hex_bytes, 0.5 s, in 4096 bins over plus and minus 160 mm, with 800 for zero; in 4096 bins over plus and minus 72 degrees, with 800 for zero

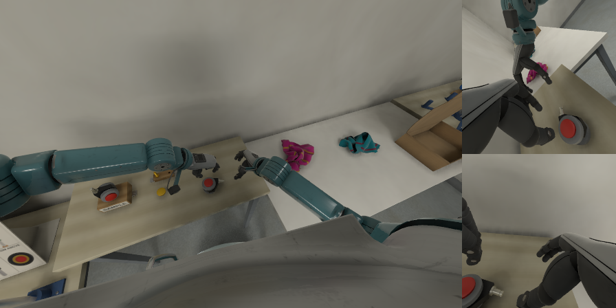R 26 549 337, -50 86 4, 8 0 100, 76, tips 15 1 124, 22 92 125, 4 92 125. L -89 513 291, -5 99 14, -91 1 -41, 24, tips 15 -20 124, 15 -74 125, 6 -44 73. Base. Camera 652, 0 80 59, 100 0 0

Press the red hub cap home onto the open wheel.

80080080080080080033C8008008008008008008008008007FC7FD764800800800BF0800800800800800800800800800800800800
